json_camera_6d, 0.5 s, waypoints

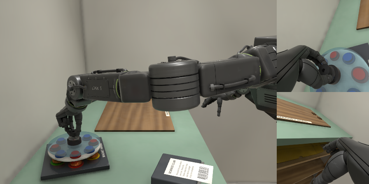R 373 93 1187, -35 91 23, -58 -40 71, 81, tips 13 -10 103, 18 89 104, 3 90 105, -11 90 102, -24 88 86. L -212 133 759, 1 96 28, 73 18 -66, 22, tips 15 -23 104, 20 -58 105, 5 -58 105, -9 -36 47, -19 -35 42. Base. Camera 430, -1 -96 -27
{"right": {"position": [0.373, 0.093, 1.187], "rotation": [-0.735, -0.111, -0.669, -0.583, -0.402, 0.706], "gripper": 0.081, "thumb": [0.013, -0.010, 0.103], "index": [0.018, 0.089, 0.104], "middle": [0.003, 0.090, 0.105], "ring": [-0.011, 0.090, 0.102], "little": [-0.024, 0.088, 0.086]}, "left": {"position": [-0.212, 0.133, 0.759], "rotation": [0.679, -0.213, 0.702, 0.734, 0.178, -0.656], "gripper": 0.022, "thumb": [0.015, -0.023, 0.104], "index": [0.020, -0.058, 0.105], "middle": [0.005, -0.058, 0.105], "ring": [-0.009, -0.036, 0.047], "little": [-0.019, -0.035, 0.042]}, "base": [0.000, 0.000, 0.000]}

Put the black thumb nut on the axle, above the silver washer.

{"right": {"position": [0.373, 0.093, 1.187], "rotation": [-0.735, -0.111, -0.669, -0.583, -0.402, 0.706], "gripper": 0.081, "thumb": [0.013, -0.010, 0.103], "index": [0.018, 0.089, 0.104], "middle": [0.003, 0.090, 0.105], "ring": [-0.011, 0.090, 0.102], "little": [-0.024, 0.088, 0.086]}, "left": {"position": [-0.212, 0.133, 0.761], "rotation": [0.714, -0.205, 0.670, 0.700, 0.186, -0.689], "gripper": 0.008, "thumb": [0.017, -0.056, 0.089], "index": [0.018, -0.039, 0.099], "middle": [0.005, -0.040, 0.097], "ring": [-0.008, -0.035, 0.047], "little": [-0.018, -0.034, 0.043]}, "base": [0.000, 0.000, 0.000]}
